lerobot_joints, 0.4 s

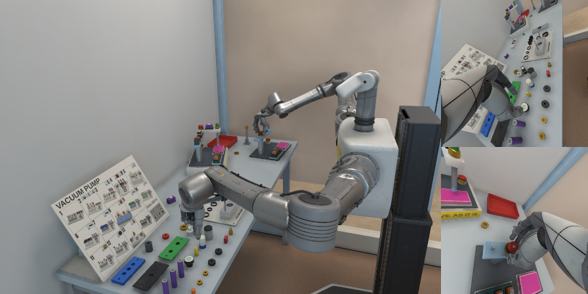R joints 85 108 -103 114 58 -52 80, 553 -631 922, 3 0 -100, 77 -63 2, 33, tips 15 26 134, 26 76 135, 7 76 135, -11 44 71. L joints 55 97 -51 120 112 -50 -20, 545 376 932, 0 0 -100, -59 81 0, 18, tips 15 -27 134, 17 -75 135, 7 -47 80, -11 -44 71. Torso joints 598. Base. Camera 145 1240 1583, 31 -88 -36, -95 -31 -5
{"right_j1.pos": 85.2, "right_j2.pos": 107.6, "right_j3.pos": -103.3, "right_j4.pos": 113.8, "right_j5.pos": 58.0, "right_j6.pos": -51.8, "right_j7.pos": 80.2, "right_grip.pos": 32, "right_thumb_x.pos": 14.6, "right_thumb_y.pos": 26.4, "right_thumb_z.pos": 133.8, "right_index_x.pos": 25.6, "right_index_y.pos": 75.6, "right_index_z.pos": 135.1, "right_middle_x.pos": 7.3, "right_middle_y.pos": 75.8, "right_middle_z.pos": 135.3, "right_ring_x.pos": -10.8, "right_ring_y.pos": 43.6, "right_ring_z.pos": 71.1, "left_j1.pos": 54.9, "left_j2.pos": 96.9, "left_j3.pos": -51.2, "left_j4.pos": 120.1, "left_j5.pos": 112.2, "left_j6.pos": -50.4, "left_j7.pos": -20.3, "left_grip.pos": 17, "left_thumb_x.pos": 14.6, "left_thumb_y.pos": -26.8, "left_thumb_z.pos": 134.4, "left_index_x.pos": 16.7, "left_index_y.pos": -74.6, "left_index_z.pos": 135.3, "left_middle_x.pos": 6.9, "left_middle_y.pos": -47.0, "left_middle_z.pos": 79.7, "left_ring_x.pos": -10.9, "left_ring_y.pos": -43.8, "left_ring_z.pos": 71.2, "t1.pos": 597.9, "forward.pos": 0.0, "left.pos": 0.0, "turn_left.pos": 0.0}

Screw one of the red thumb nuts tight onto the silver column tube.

{"right_j1.pos": 85.2, "right_j2.pos": 107.8, "right_j3.pos": -103.3, "right_j4.pos": 113.8, "right_j5.pos": 58.5, "right_j6.pos": -51.4, "right_j7.pos": 79.6, "right_grip.pos": 26, "right_thumb_x.pos": 15.6, "right_thumb_y.pos": 29.4, "right_thumb_z.pos": 133.8, "right_index_x.pos": 25.7, "right_index_y.pos": 71.6, "right_index_z.pos": 135.1, "right_middle_x.pos": 7.3, "right_middle_y.pos": 70.8, "right_middle_z.pos": 135.3, "right_ring_x.pos": -10.8, "right_ring_y.pos": 43.1, "right_ring_z.pos": 70.5, "left_j1.pos": 54.9, "left_j2.pos": 97.0, "left_j3.pos": -51.2, "left_j4.pos": 120.2, "left_j5.pos": 112.2, "left_j6.pos": -50.4, "left_j7.pos": -20.2, "left_grip.pos": 18, "left_thumb_x.pos": 15.0, "left_thumb_y.pos": -26.8, "left_thumb_z.pos": 134.4, "left_index_x.pos": 16.7, "left_index_y.pos": -74.8, "left_index_z.pos": 136.0, "left_middle_x.pos": 6.9, "left_middle_y.pos": -47.1, "left_middle_z.pos": 80.0, "left_ring_x.pos": -11.0, "left_ring_y.pos": -43.7, "left_ring_z.pos": 71.3, "t1.pos": 597.9, "forward.pos": 0.1, "left.pos": 0.1, "turn_left.pos": 0.0}
